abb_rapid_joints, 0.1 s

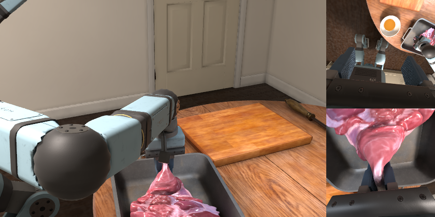R joints 105 65 -114 118 90 -78 153, 498 -363 81, 0 -1 -100, -98 19 0, 15. L joints 126 1 -93 59 -57 106 -119, 588 -53 495, 0 0 -100, 0 -100 0, 94. Torso joints 134. Camera 180 -1124 634, 35 84 -43, 92 -39 -1
T_ROB_R: MoveAbsJ [104.7,64.8,-114.2,118.0,90.2,-77.7,152.9], vmax, fine, tool0;
T_ROB_R: g_MoveTo 15.2;
T_ROB_L: MoveAbsJ [126.0,1.2,-92.9,58.9,-57.4,106.2,-118.5], vmax, fine, tool0;
T_ROB_L: g_MoveTo 94.0;
Set_torso [134.1];

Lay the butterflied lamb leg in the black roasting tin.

T_ROB_R: MoveAbsJ [102.6,62.7,-115.2,117.4,88.4,-75.2,154.8], vmax, fine, tool0;
T_ROB_R: g_MoveTo 10.0;
T_ROB_L: MoveAbsJ [126.0,1.2,-92.9,58.8,-57.3,106.3,-118.5], vmax, fine, tool0;
